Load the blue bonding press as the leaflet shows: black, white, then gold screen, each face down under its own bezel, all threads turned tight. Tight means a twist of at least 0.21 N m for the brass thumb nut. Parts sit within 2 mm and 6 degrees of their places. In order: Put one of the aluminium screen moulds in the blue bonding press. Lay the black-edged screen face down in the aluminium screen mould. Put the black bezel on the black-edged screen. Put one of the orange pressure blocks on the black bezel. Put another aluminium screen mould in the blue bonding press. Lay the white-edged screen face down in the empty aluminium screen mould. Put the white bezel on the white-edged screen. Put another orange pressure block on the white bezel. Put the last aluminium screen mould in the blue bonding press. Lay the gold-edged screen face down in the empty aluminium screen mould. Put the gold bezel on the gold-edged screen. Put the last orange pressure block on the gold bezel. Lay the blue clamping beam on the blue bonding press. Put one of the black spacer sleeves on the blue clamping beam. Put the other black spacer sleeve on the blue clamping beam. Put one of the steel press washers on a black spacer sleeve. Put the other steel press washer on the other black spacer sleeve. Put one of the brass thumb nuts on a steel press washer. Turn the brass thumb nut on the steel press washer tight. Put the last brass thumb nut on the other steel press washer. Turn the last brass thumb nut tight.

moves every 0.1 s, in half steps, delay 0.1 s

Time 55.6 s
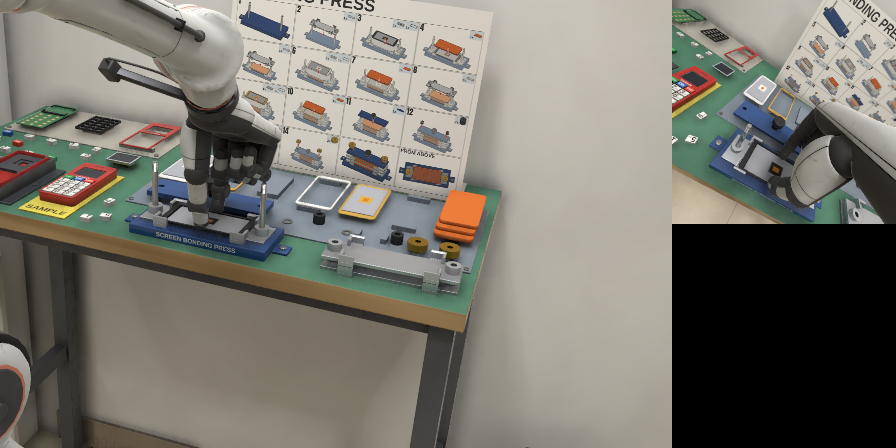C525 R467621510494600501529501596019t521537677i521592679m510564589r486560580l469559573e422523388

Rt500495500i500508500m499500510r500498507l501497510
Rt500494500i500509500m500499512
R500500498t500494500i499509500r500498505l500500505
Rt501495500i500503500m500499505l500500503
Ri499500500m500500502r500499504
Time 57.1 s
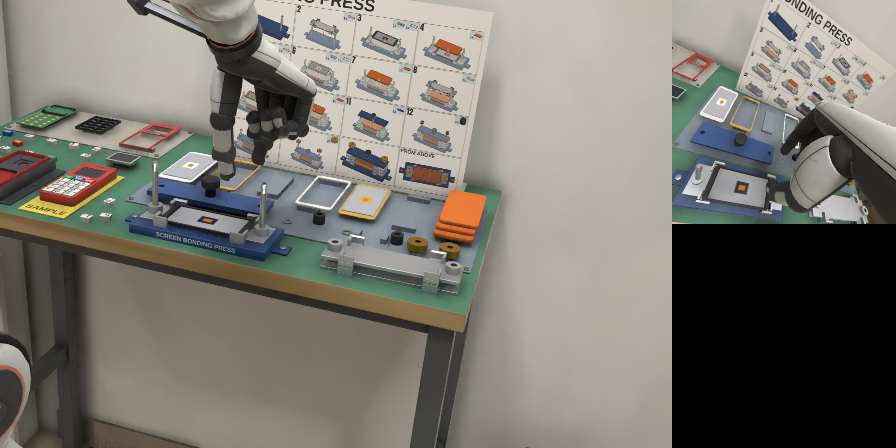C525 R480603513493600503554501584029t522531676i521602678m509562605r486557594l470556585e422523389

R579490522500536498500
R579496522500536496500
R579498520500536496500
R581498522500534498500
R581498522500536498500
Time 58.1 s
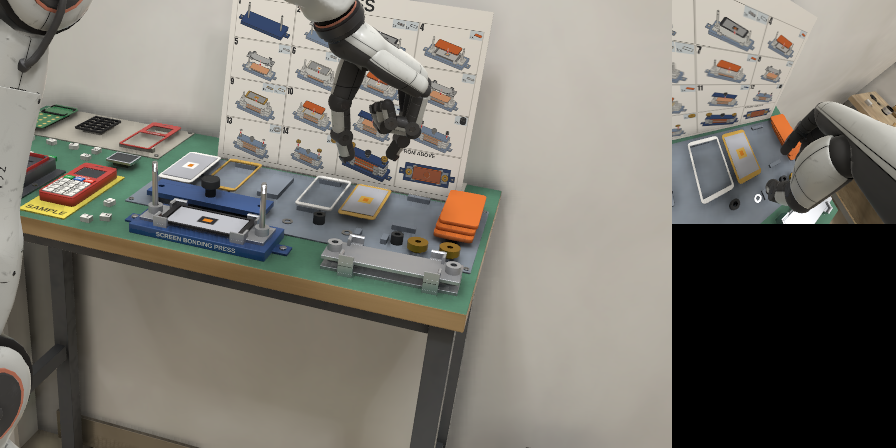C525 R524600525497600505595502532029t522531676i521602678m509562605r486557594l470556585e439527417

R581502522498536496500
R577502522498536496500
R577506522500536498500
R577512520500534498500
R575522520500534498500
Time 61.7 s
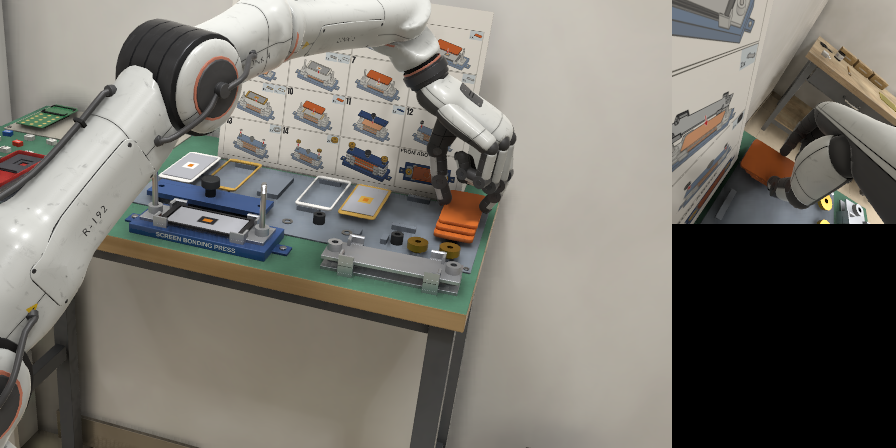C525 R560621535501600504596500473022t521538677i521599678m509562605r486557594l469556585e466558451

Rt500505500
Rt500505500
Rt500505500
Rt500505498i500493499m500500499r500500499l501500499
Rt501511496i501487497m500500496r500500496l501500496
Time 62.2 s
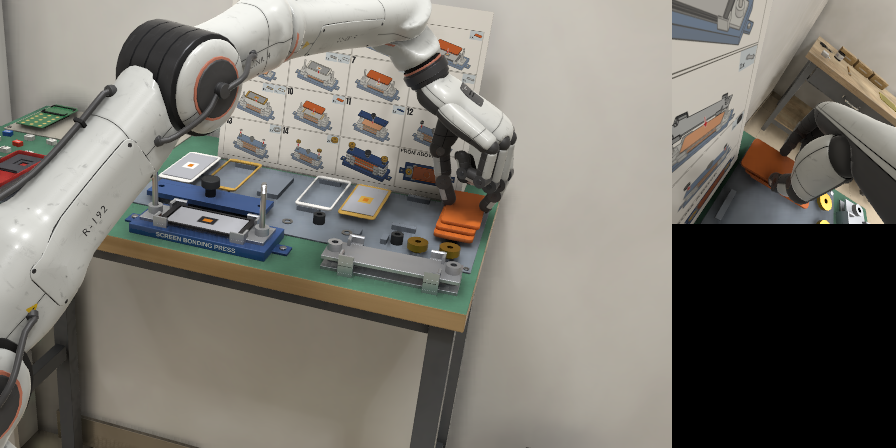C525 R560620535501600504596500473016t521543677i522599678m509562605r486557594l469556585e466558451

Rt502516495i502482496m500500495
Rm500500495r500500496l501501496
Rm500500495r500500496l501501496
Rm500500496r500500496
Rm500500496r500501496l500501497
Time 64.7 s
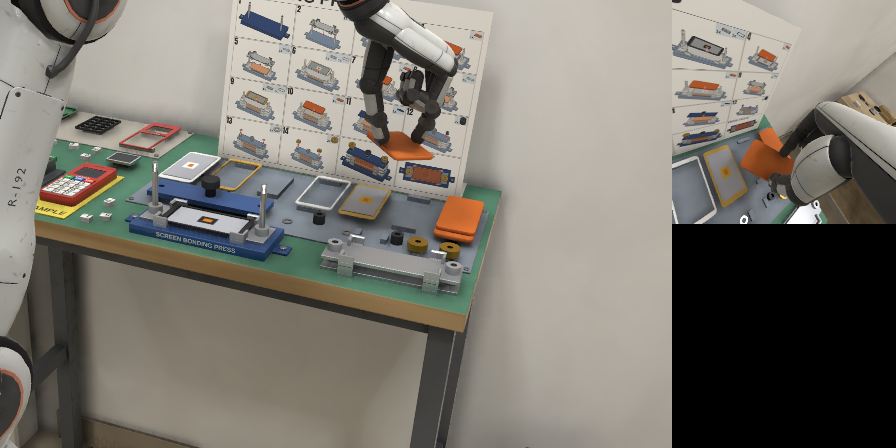C525 R531594527499600503596500529017t521542677i522597678m509564589r486561579l469559572e444530423

R417498474500464502500
R418498472500464502500
R416498472500464502500
R417496474500464504500
R417498474500464504500
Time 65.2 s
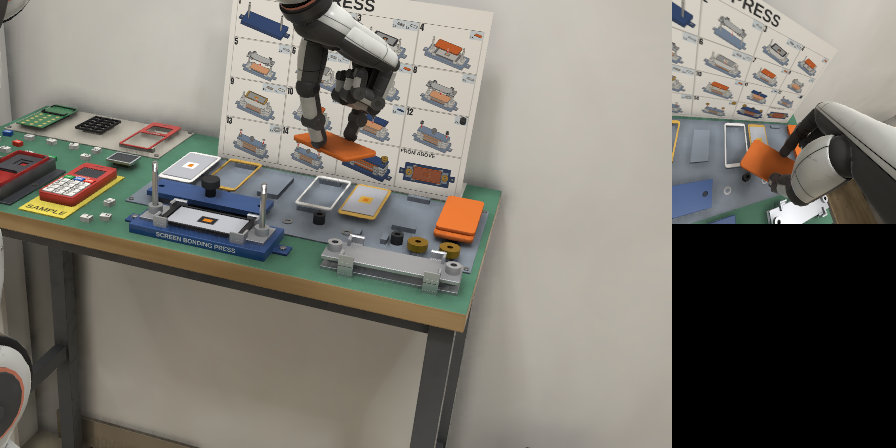C525 R505594520498600502578500563017t521542677i522597678m509564589r486561579l469559572e432524406

R417498474500464502500
R417498474500464502500
R417500476498462504500
R419508476498462504500
R419516476498464504500
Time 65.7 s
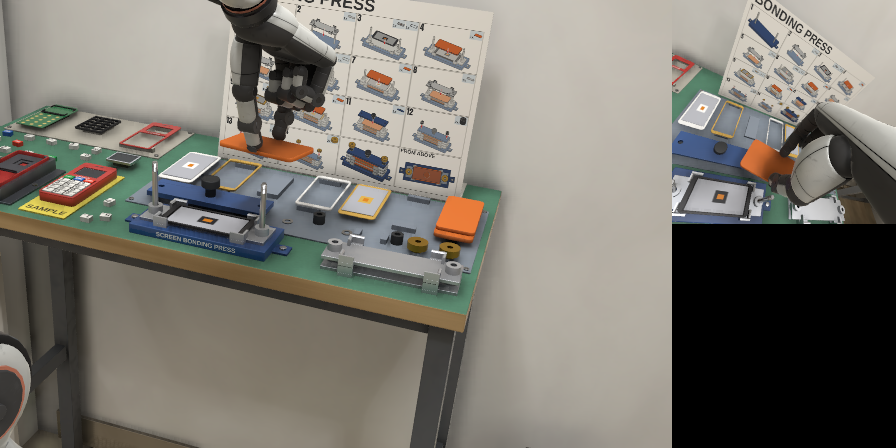C525 R483594513498600501552500585017t521542677i522597678m509564589r486561579l469559572e423523391

R425536478500466504500
R435556481500470504500
R459570488498480504500
R482574495
R498564500500498502500
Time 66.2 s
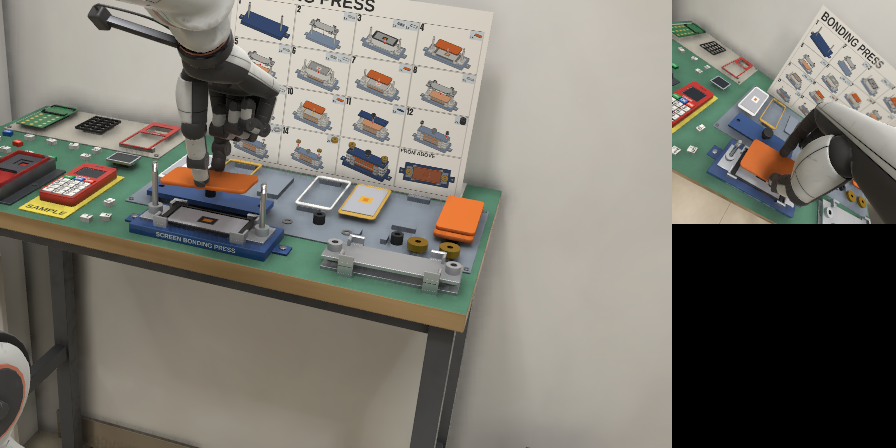C525 R466607509497600500529501596017t522542677i522597678m509564589r486561579l469559572e420524383

R502550500
R502526500
R500510500
hold
R500500498
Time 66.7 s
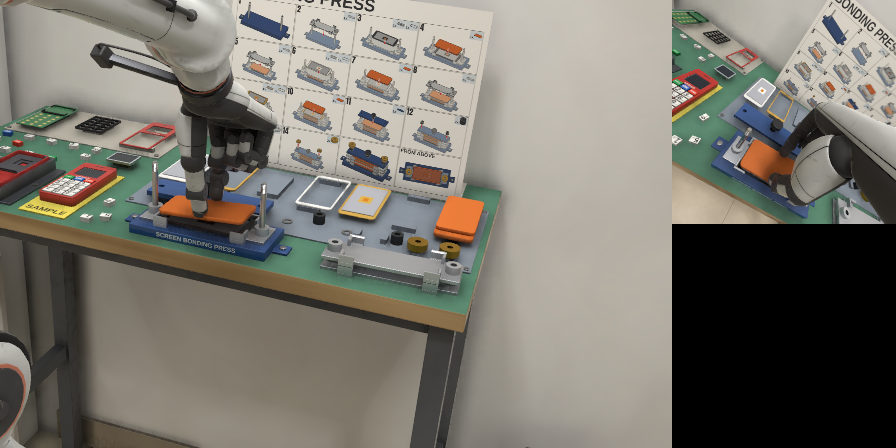C525 R466616509496600500528501596017t522542677i522597678m509564589r486561579l469559572e421523386

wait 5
R502498500
hold
hold
hold
R502500498500500504500
R502500498502500506500
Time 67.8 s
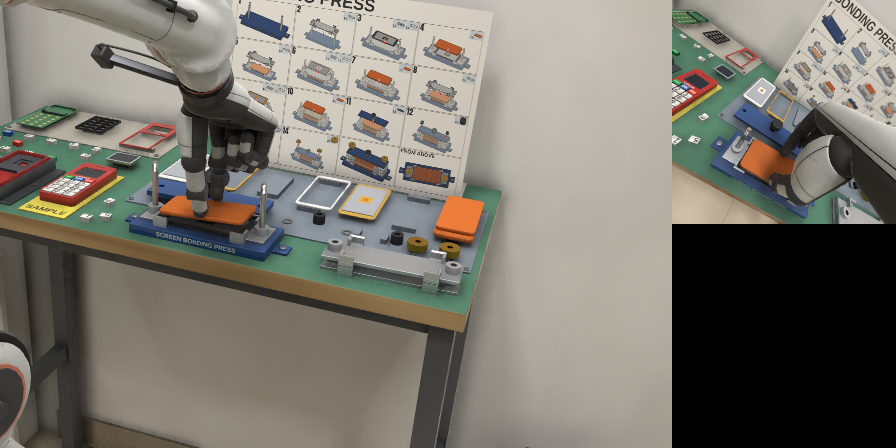C525 R467616509496600500528501596017t522542677i522597678m509564589r486561579l469559572e421523386

R504500498504500508500
R504500498502500508500
hold
hold
R500498498502500500500
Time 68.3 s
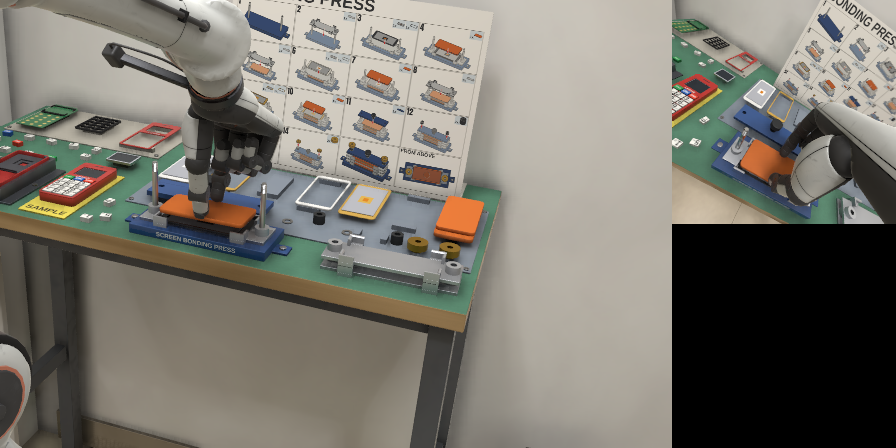C525 R467617509490600502528501596017t522542677i522597678m509564589r486561579l469559572e421523387

hold
hold
R500500498
R500504498
R500506500
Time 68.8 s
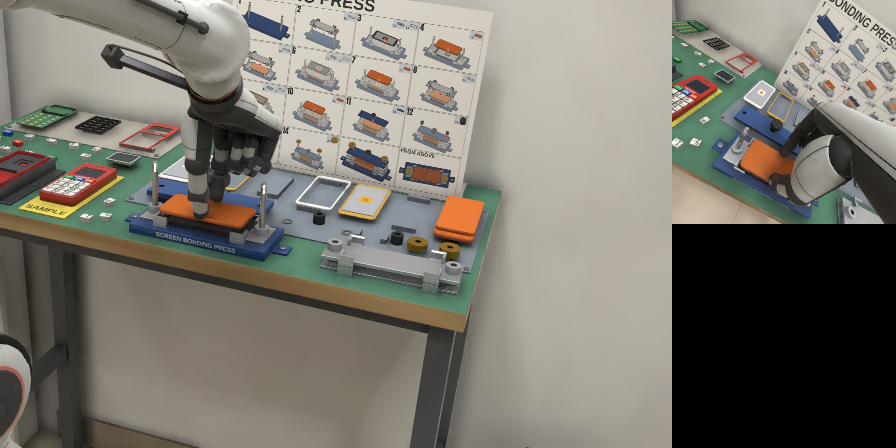C525 R467617509491600502528500596017t522542677i522597678m509564589r486561579l469559572e421523386

R500508500
R500508498
R502506498
R502504500
R500504500
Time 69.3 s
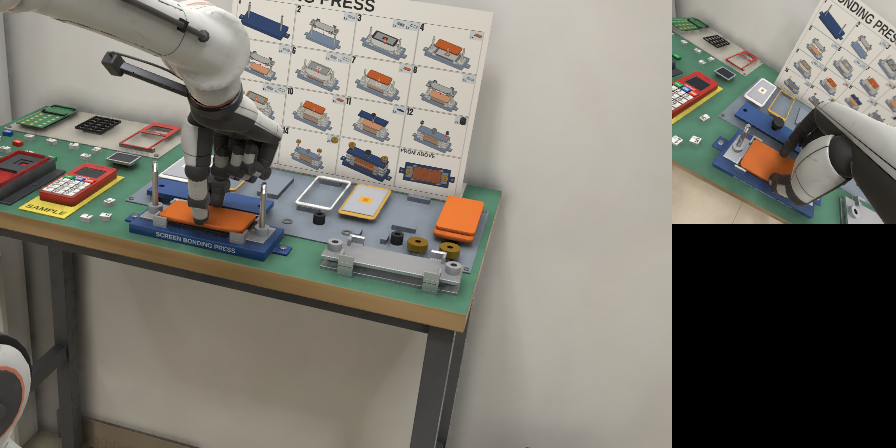C525 R467619509490600502528500596017t522542677i522597678m509564589r486561579l469559572e421523387

hold
hold
hold
Rt501511497i502488497m500499504r500499502l501499502
Rt500499499i500497499m500497510r500499506l501497508
Rt500491500i500504500m500499509r500497512l501498507
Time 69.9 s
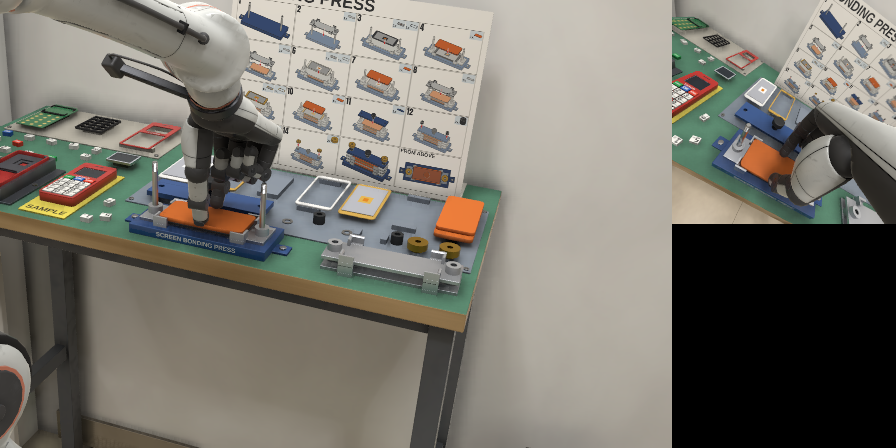C525 R467620509491600502528500596017t522542677i522597678m509564590r486561580l469559573e421523387

Rt500490500m500499507r500498506l501498509
Rt500491500i500505500r500500503
Rt500496500m499500503r500500503
Rt500499500m499500503l500500502
R500496498m500500503
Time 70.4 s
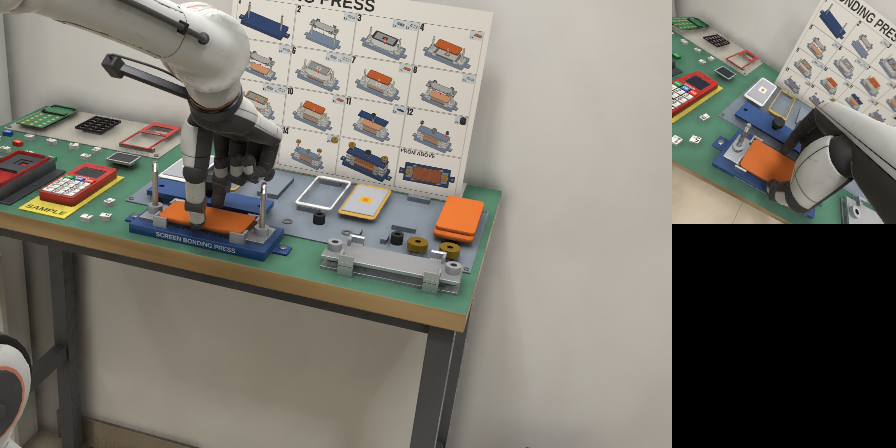C525 R467620509490600502528500596029t521531676i522601678m509562601r486558591l470556584e421523387

R500484498t500501500m500500503r500499502
R506470498m500500503
R522458493
R541454488498498498500
R569464482498498496500
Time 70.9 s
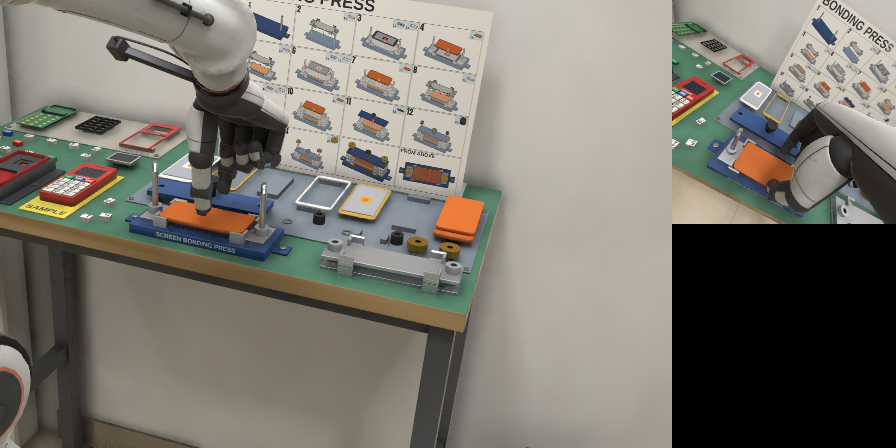C525 R470613508491600503528500596028t521532676i522602678m509561605r486557594l470556585e420523386

R593482477498498496500
R603494473498498496500
R605498473498500496500
R605500473498500494500
R605500473498500494500
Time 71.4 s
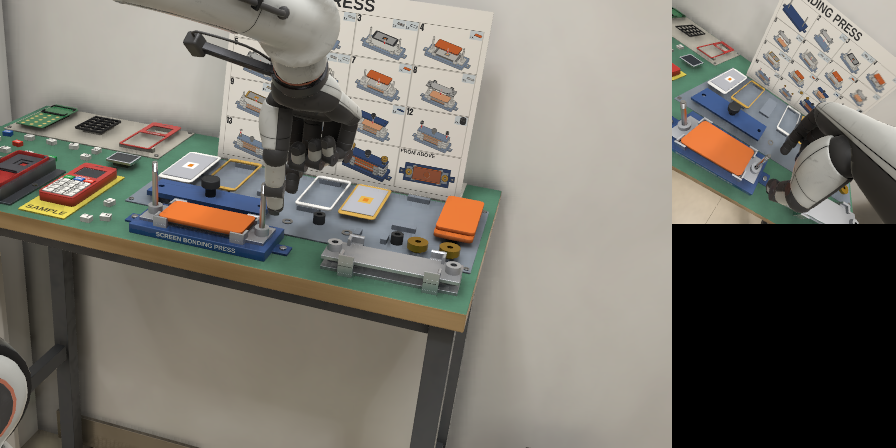C525 R492609502494600501527501596028t521532676i522602678m509561605r486557594l470556585e424523393

R603500471498498494500
R603502473498498494500
R597510475498500494500
R587520476498500494500
R559534483
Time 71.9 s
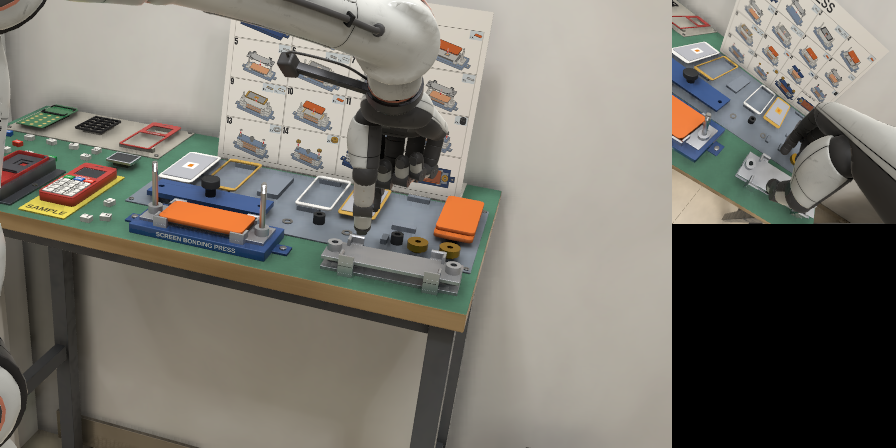C525 R523611493497600499525501597028t521532676i522602678m509561605r486557594l470556585e436524402

R532540490500500496500
R510528497
R502512498
hold
hold
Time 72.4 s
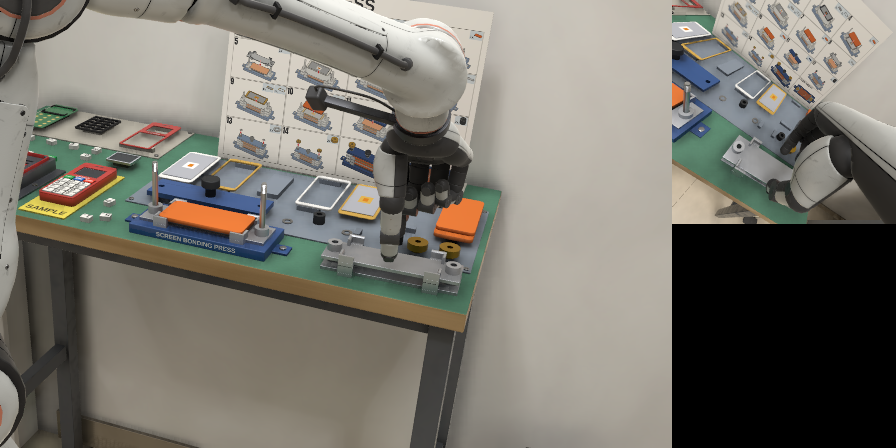C525 R530618491499600499525501597028t521532676i522602678m509561605r486557594l470556585e442526405

hold
hold
R498502500t500502500i500498500
R498504500t500504500i500496500
R498508500t500504500
R498510498t500504500i500496500
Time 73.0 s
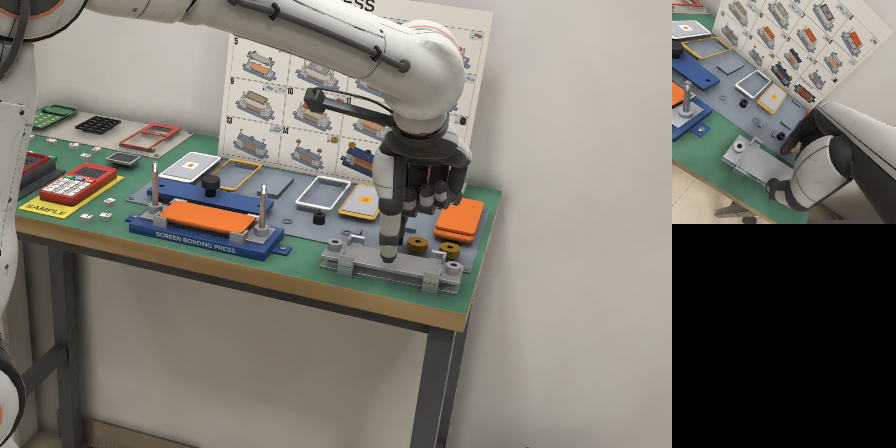C525 R529618492500600499525501597026t522534676i522600678m509561605r486557594l470556585e442525405

R498510498t500503500i499496500
R500510498i499496500
R500508500t500502500i500498500m500501500l501500499
R500508500t500510498i501490498m500501497r500500497l501500497
R498506498t500501500i500497500m500501500r499500500l501500500
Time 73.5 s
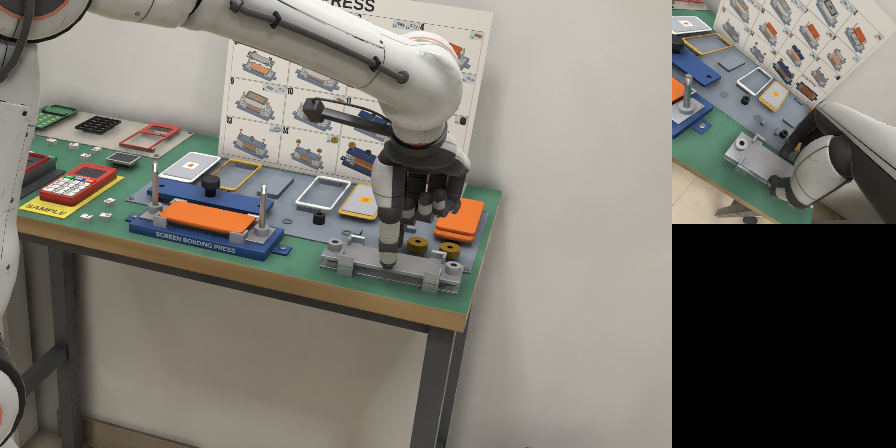C525 R529621492500600499525501597019t522538676i521596678m509561605r486557594l470556585e443526405

R498506498t500506499i500493499m500500498r500500498l500500498
Rt500494501i499504501m500500502r500500502l500500502
Rl500500501
Rt500493502i499505501
Rt499497501
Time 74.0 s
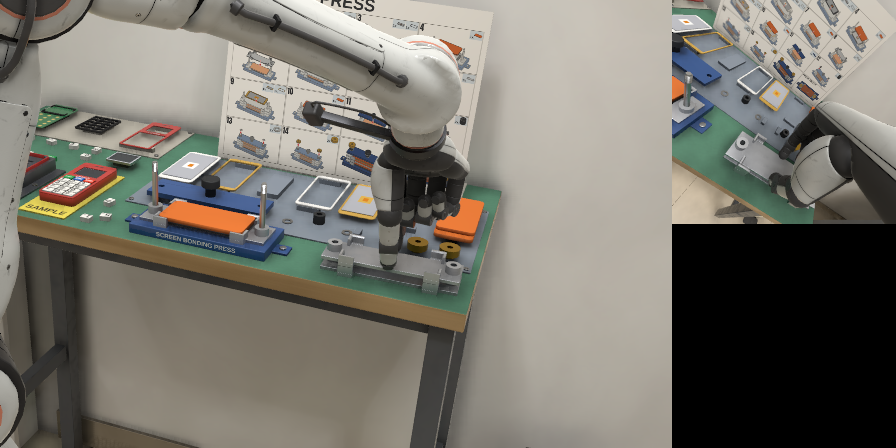C525 R529622492500600499525501597016t522540676i522593678m509562605r486557593l470555584e443526405

Rt500502500i500498500
Rt500508500i500494500
Rt500507500
Rt500506500i500493500
Rt500506499i501493499
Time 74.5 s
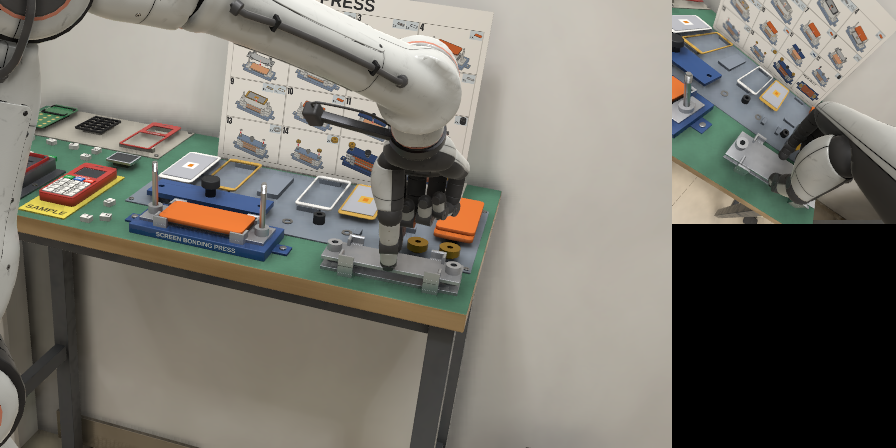C525 R529622492500600499525501597013t521542677i521591679m509562605r486557594l470556585e443526405

Rt500502499i500497499
Rt501512496i502488496m500500498r500500498l500500498
Rt502522493i504478493m500499495r500500496l501500496
Rt503530490i505471489r500500496l501501496
Rm500500495r500500496l501501496
R498504498m500500495r500500496l501501496
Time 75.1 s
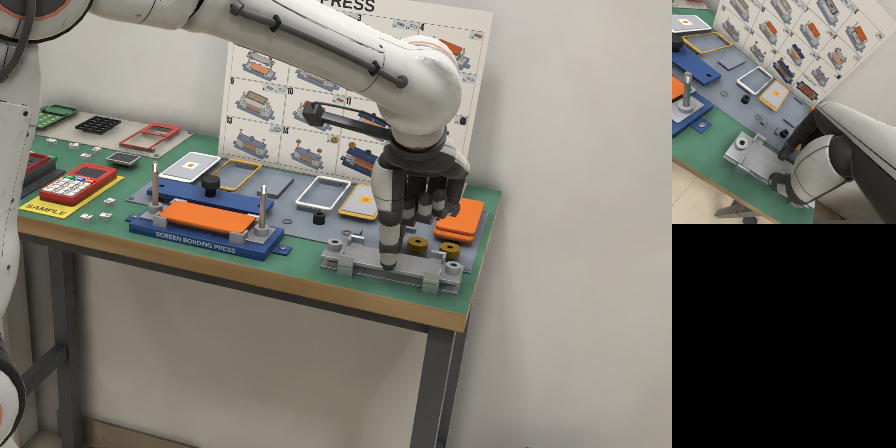C525 R529622492500600499525501597011t521543677i522589679m509561601r486557590l470556581e443526405

Rr500501496
Rm500500496r500501496l500501497
Rm500500496r500501496l500501497
hold
Rm500500496r499501497l500501497
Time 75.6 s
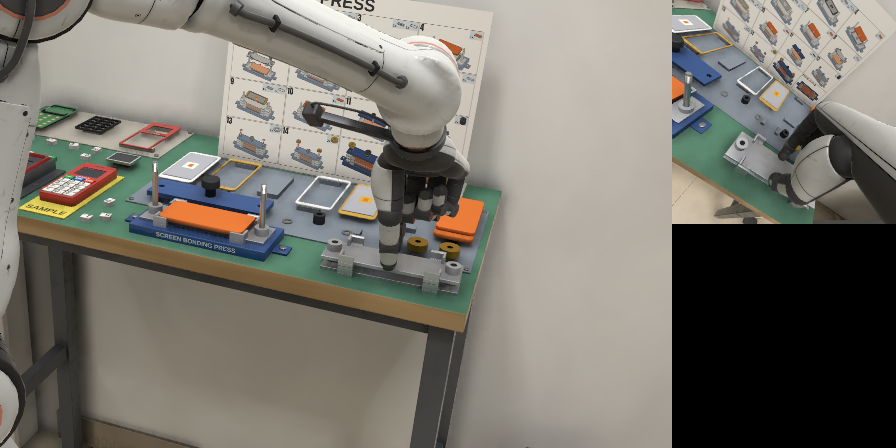C525 R529622492500600499525501597012t521543677i522589678m509562594r486558583l470558575e443526405

hold
Rm500501497r499502498l500501498
hold
Rm500502498r500502498
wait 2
R500502498
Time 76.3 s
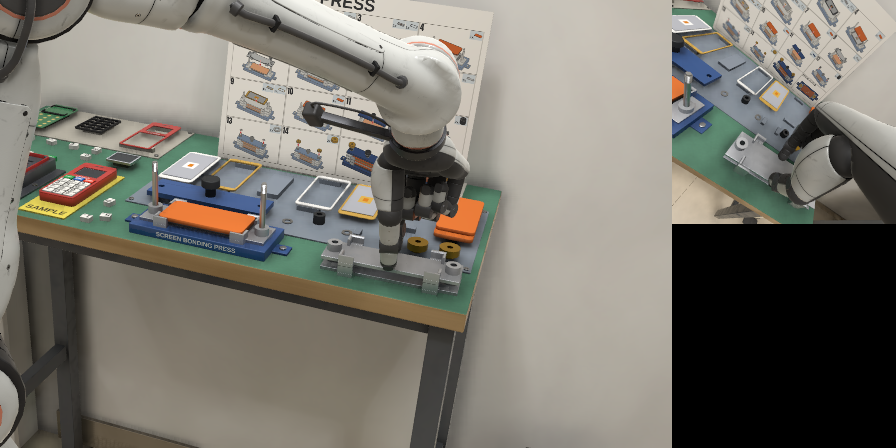C525 R529622492500600499525501597013t521543677i522589678m510564589r486560579l469559572e443526405

R500498498
R498488498
R498474498
R494452500
R488438503
R470424508500502500500
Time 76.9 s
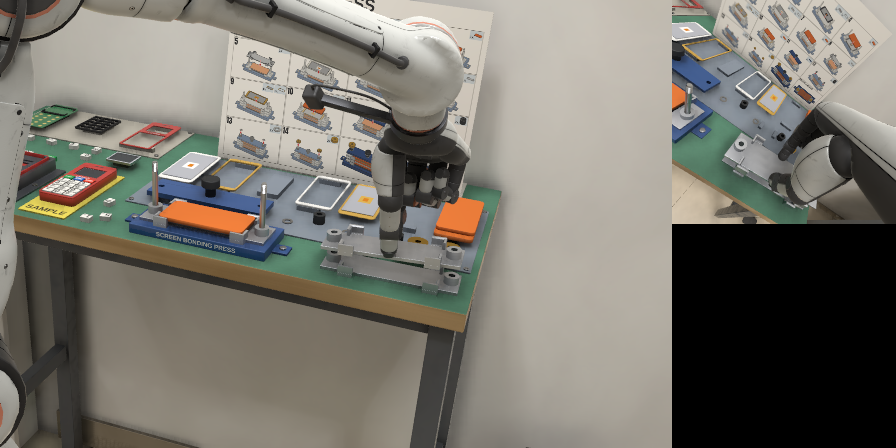C525 R529615492500600499525501597013t521543677i522589678m510564589r486560579l469559572e442525404

R451422513
R429428520
R411444525500500502500
R401462525
R395474527500502504500
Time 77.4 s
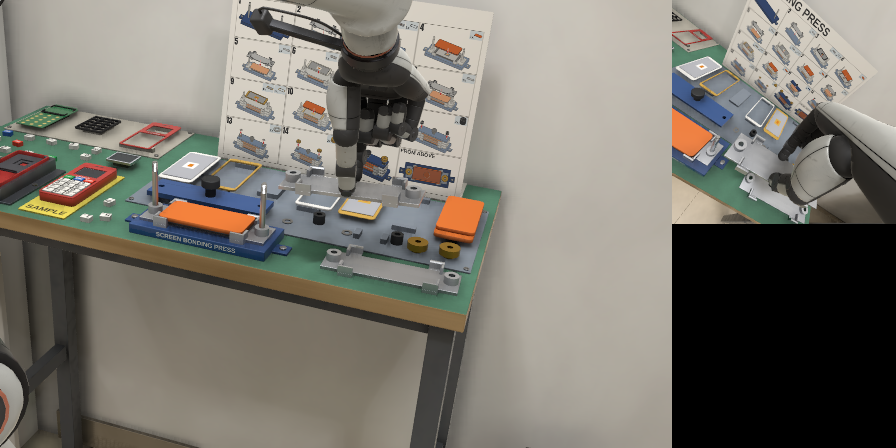C525 R511598497499600499526501597013t521543677i522589678m510564589r486560579l469559572e430523398

R393484529
R393492529
R393498527500500504500
R397498527
R407500525
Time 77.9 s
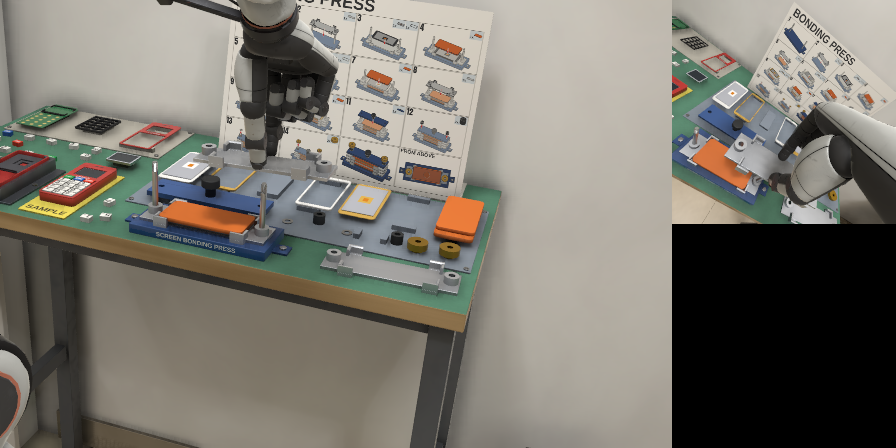C525 R482595505498600499528502596013t521543677i522589678m510564589r486560579l469559572e421523388

R421504520
R443516515
R464524510502500504500
R484518503
R498506500
